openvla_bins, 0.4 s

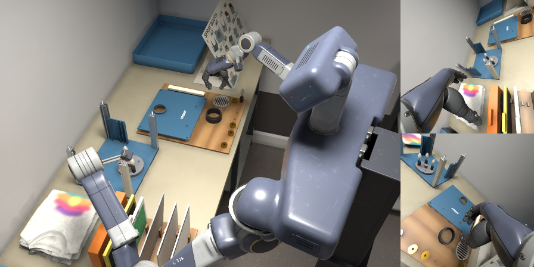R 60 -185 1652, -1 69 73, -98 -13 11, 29, tips 15 25 124, 24 69 125, 7 69 126, -10 40 66, -21 39 59. L -295 138 1219, 0 69 72, 37 67 -65, 96, tips 15 12 123, 21 -106 124, 4 -106 125, -13 -107 122, -28 -104 102. Base. Camera 2055, 0 -69 -72

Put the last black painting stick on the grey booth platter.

181 105 178 127 137 137 77 128 128 128 128 128 128 128 128 128 128 128 128 128 128 128 128 128 128 128 128 128 255 128 128 128 128 128 128 128 128 128 128 128 128 128 128 128 128 128 128
